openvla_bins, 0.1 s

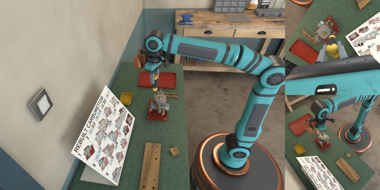R 66 -84 965, 4 75 66, -58 56 -59, 31. Camera 871, -4 -75 -66

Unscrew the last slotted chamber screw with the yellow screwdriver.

128 129 129 128 128 128 50
